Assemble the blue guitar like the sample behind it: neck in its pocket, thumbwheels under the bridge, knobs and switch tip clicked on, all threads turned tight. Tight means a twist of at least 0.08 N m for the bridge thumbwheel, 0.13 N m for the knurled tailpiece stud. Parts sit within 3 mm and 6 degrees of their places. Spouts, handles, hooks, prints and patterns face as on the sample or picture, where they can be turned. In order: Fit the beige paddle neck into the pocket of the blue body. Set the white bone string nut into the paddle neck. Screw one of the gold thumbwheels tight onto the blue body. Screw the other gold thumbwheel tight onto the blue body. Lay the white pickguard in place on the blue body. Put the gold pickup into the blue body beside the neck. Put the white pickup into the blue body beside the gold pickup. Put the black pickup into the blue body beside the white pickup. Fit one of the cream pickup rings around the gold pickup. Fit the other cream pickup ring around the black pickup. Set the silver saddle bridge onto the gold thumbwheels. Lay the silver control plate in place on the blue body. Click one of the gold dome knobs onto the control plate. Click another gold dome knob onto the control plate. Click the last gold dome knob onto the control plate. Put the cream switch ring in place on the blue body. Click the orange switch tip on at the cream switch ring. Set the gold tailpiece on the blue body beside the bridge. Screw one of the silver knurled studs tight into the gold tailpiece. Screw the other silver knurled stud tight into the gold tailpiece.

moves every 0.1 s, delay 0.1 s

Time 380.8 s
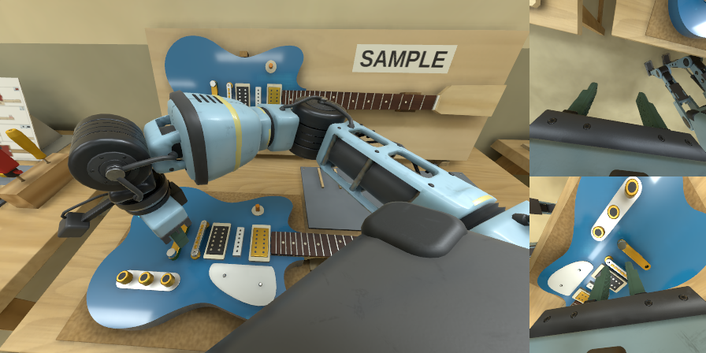C545 R459587294500600501419499559027e527544330 L386572227500600500600500493069e379541155 E468545

R554503522500479499500
R554502522500478500500
R555503522500478500500
R554503521500479499500
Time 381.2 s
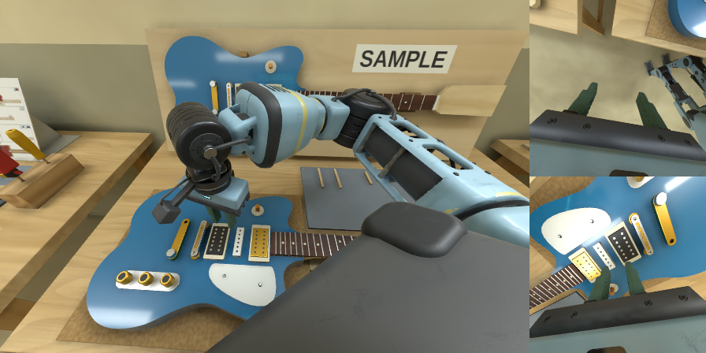C545 R482588304499600500405499530027e552545337 L386572227500600500600500493069e379541154 E468545

R554502521500479499500
R554502521500479499500
R554502521500479499500
R555502520500478500500e563497479
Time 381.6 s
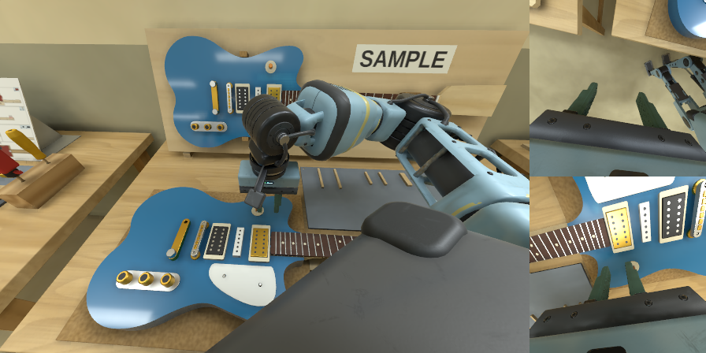C545 R505589313500600500400500499027e579547336 L386572227500600500600500493069e379541154 E468545

R556502518500478500500
R555502515500478499500
R556502513500478499500
R556502512500478500500
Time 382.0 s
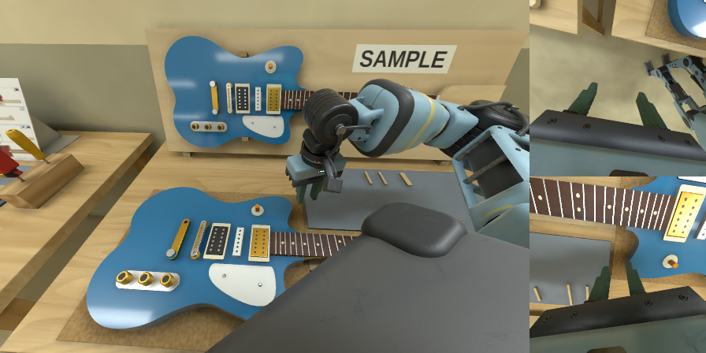C545 R529590322500600500406500467027e606546325 L386572227500600500600500493069e379541154 E468545

R557502510500478500500
R557502509500478499500
R557502507500477499500
R557502505500477500500
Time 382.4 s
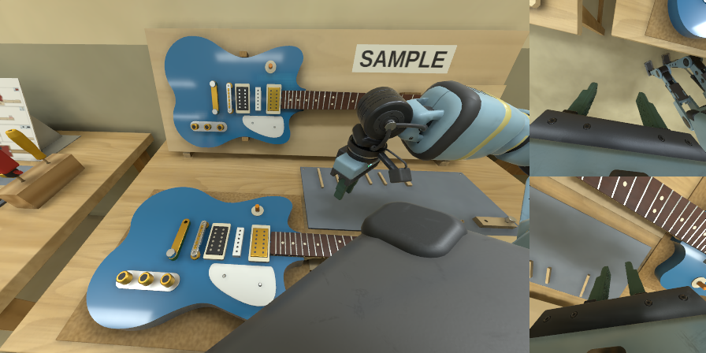C545 R554591327500600500421500438027e629544305 L386572227500600500600500493069e379541154 E468545

R558502503500478500500
R558502501500478499500e521493447
R557502499500477499500e515496451
R557501498500478500500e512497451
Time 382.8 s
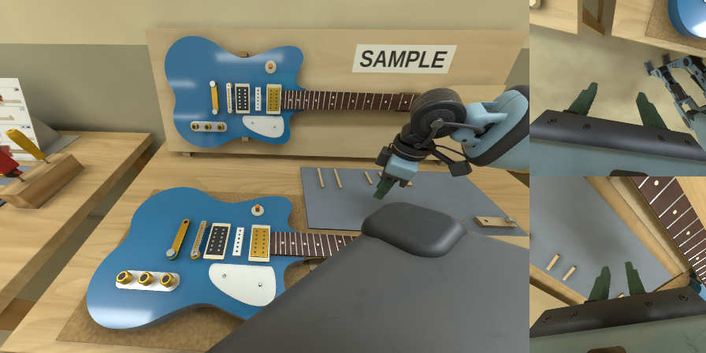C545 R580592328500600500446500416027e641540280 L386572226500600500600500493069e379541154 E468545

R558502496500478500500e508495453
R558502494499478500500e505498458
R557502493499478499500e503500462
R557502493500478499500e501500466
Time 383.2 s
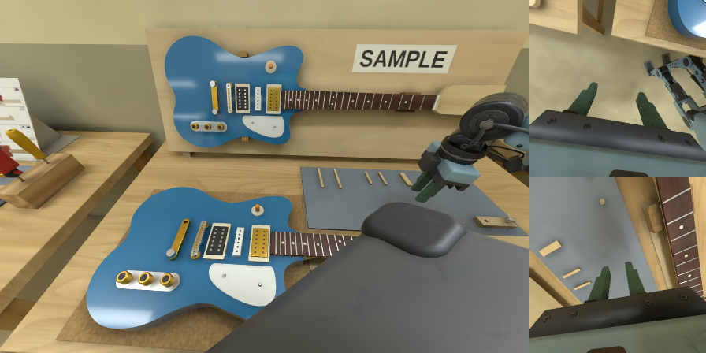C545 R605593327499600500476500403027e645539260 L386572227500600500600500493069e379541155 E468545

R558502493500478500500e500500470
R558501493500478500500e499501477
R557502492500478499500e498501482
R557502492500478499500e499503487
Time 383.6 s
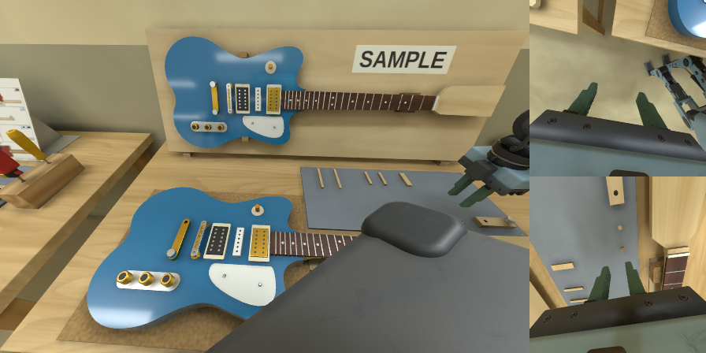C545 R631594324499600500508500400027e645539248 L386572227500600500600500493069e379541155 E468545

R557503492500479500500e499502492
R556506493500481500500e500502497
R550510494500487499500e501504503
R542512495500492499500e501505504
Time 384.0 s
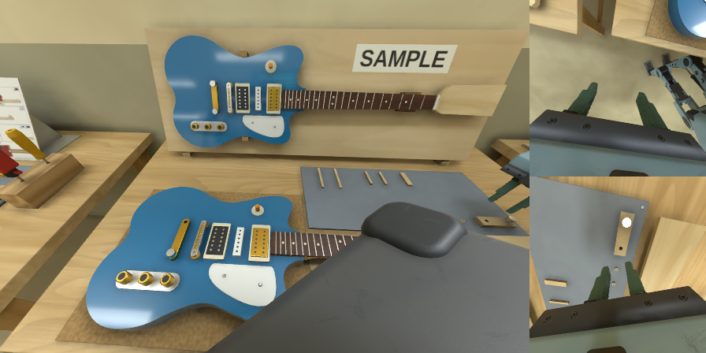C545 R656595321499600500538500408027e645540244 L386572227500600500600500493069e379541155 E468545

R531512496
R520510498
R510505499
hold
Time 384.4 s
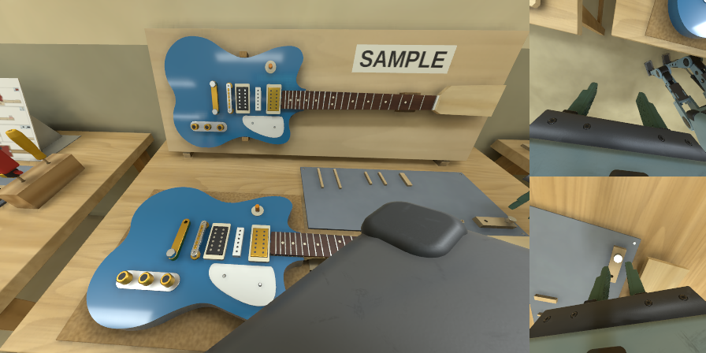C545 R670601319500600500544500410027e645542245 L386572227500600500600500493069e379541155 E468545

hold
hold
hold
R500509501
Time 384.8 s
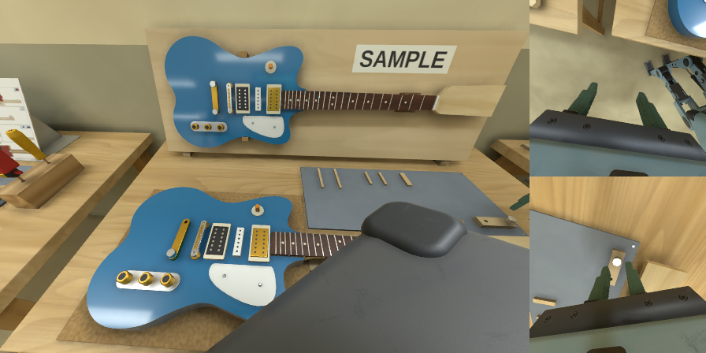C545 R671601319500600500544500410027e645542245 L386572227500600500600500493069e379541155 E468545

R499518501
R499520501
R500517501
R500510500
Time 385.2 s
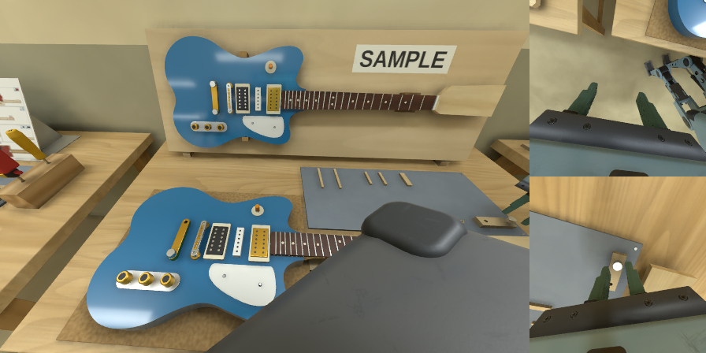C545 R671607319500600500544500410027e645544246 L386572227500600500600500493069e379541155 E468545

hold
hold
R500500500500500500481
hold
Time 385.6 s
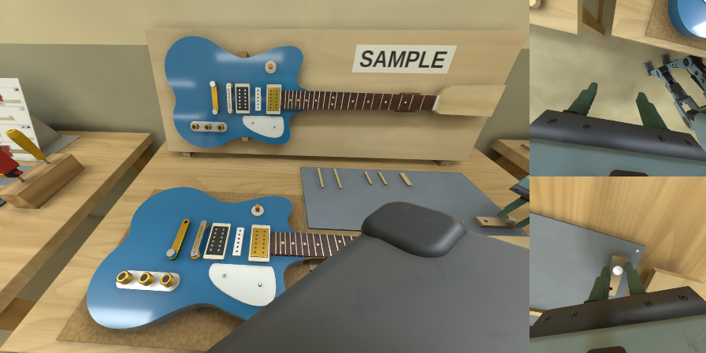C545 R671609319500600500544500410027e645544246 L386572227500600500600500493069e379541155 E468545

hold
hold
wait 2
R500492500e500501500
R500482500e500498499
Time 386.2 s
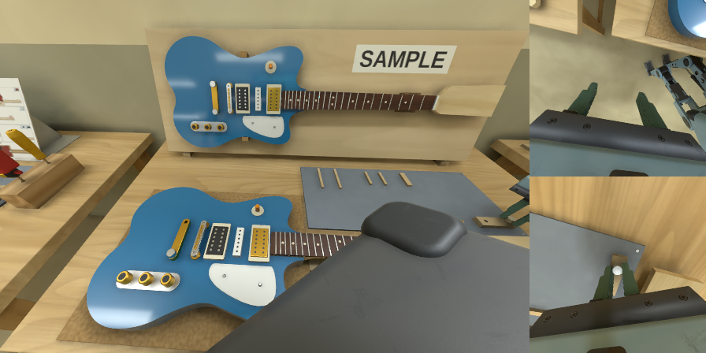C545 R671610319500600500544500410016e645544246 L386572227500600500600500493069e379541155 E468545

R499468500500499500500e500491499
R497458500500498500500e500486500
R487462502499495500500e499487499
R475472503500492500500e499491497
